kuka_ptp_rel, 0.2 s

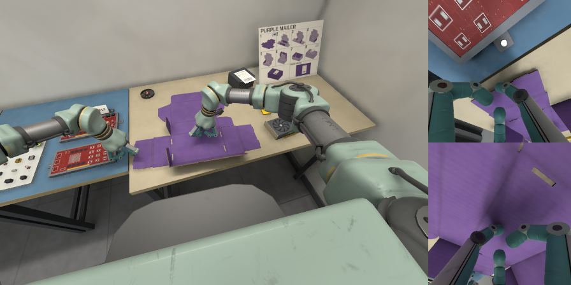R joints 73 21 -94 73 -115 75 31, 561 -55 18, 1 26 -97, -100 1 -1, 10, tips 0 1 146, 16 10 109, -17 9 108. L joints 79 44 -105 83 -104 69 16, 526 260 19, -1 -21 -98, 100 -2 0, 10, tips 0 -1 146, 16 -10 108, -16 -9 108. Torso joints 443. Base. Head -13 55. Camera 93 -13 628, 56 -13 -82, -22 -98 0

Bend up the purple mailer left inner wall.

R: PTP_REL {A1 -0.01, A2 0.05, A3 0.01, A4 0.03, A5 0.01, A6 -0.02, A7 -0.02}
R: GRIP(22.8)
L: PTP_REL {A1 -2.62, A2 2.48, A3 4.17, A4 -1.67, A5 7.38, A6 -1.04, A7 -7.50}
L: GRIP(11.1)
